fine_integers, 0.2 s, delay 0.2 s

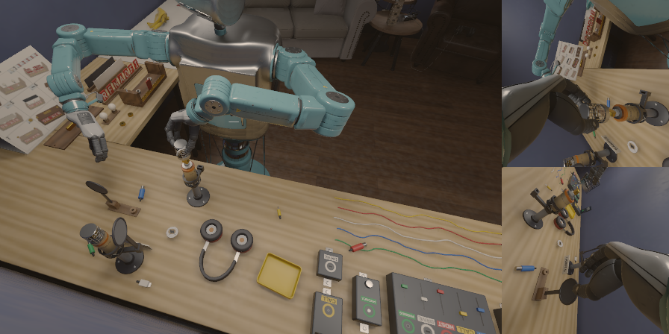R 491 -293 232, 40 -5 -92, 44 89 14, 27, tips 15 26 124, 21 68 125, 4 68 125. L 436 -9 303, 36 -17 -92, 41 91 0, 34, tips 15 -22 124, 21 -70 126, 4 -70 125. Base. Camera 834 302 823, -58 -15 -80, -26 97 0
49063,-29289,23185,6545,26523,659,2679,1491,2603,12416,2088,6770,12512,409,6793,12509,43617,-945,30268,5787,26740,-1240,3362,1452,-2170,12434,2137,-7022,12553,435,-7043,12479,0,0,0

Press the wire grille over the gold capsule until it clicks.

49060,-29261,23218,6544,26521,665,2710,1477,2641,12416,2089,6796,12510,412,6800,12505,43608,-1028,26518,5820,26701,-1303,1894,1509,-3018,12305,2134,-6471,12381,441,-6790,12404,11,5,1
